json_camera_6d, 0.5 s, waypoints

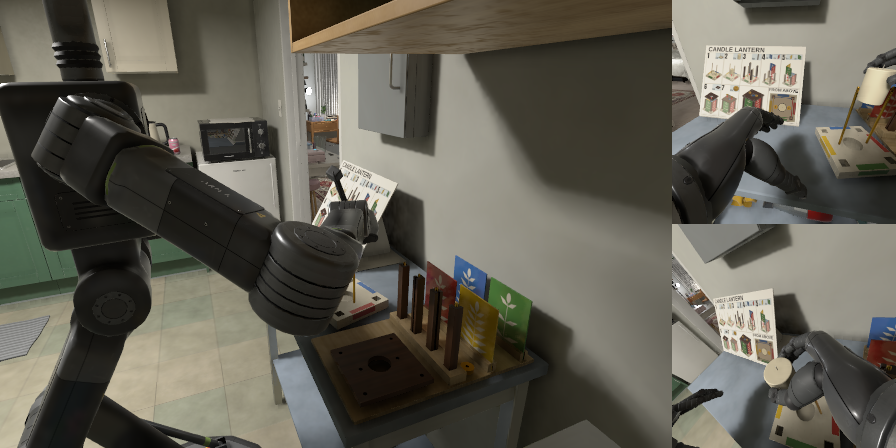R 22 14 911, -44 30 85, 84 -20 50, 43, tips 15 17 124, 24 75 125, 6 75 126, -10 43 56, -22 42 51. L -163 72 1055, 66 75 -2, -63 53 -57, 96, tips 15 12 123, 21 -106 124, 4 -106 125, -13 -107 122, -28 -104 102. Base. Camera 540, -2 -94 -35
{"right": {"position": [0.022, 0.014, 0.911], "rotation": [-0.320, -0.934, 0.161, 0.840, -0.201, 0.505], "gripper": 0.043, "thumb": [0.015, 0.017, 0.124], "index": [0.024, 0.075, 0.125], "middle": [0.006, 0.075, 0.126], "ring": [-0.010, 0.043, 0.056], "little": [-0.022, 0.042, 0.051]}, "left": {"position": [-0.163, 0.072, 1.055], "rotation": [0.418, -0.389, -0.821, -0.627, 0.530, -0.570], "gripper": 0.096, "thumb": [0.015, 0.012, 0.123], "index": [0.021, -0.106, 0.124], "middle": [0.004, -0.106, 0.125], "ring": [-0.013, -0.107, 0.122], "little": [-0.028, -0.104, 0.102]}, "base": [0.000, 0.000, 0.000]}

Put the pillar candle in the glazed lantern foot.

{"right": {"position": [0.024, 0.092, 0.939], "rotation": [-0.320, -0.933, 0.161, 0.842, -0.203, 0.501], "gripper": 0.028, "thumb": [0.016, 0.031, 0.122], "index": [0.023, 0.068, 0.124], "middle": [0.006, 0.069, 0.123], "ring": [-0.011, 0.043, 0.055], "little": [-0.022, 0.042, 0.050]}, "left": {"position": [-0.163, 0.072, 1.054], "rotation": [0.417, -0.388, -0.822, -0.627, 0.532, -0.569], "gripper": 0.096, "thumb": [0.015, 0.012, 0.123], "index": [0.021, -0.106, 0.124], "middle": [0.004, -0.106, 0.125], "ring": [-0.013, -0.107, 0.122], "little": [-0.028, -0.104, 0.102]}, "base": [0.000, 0.000, 0.000]}
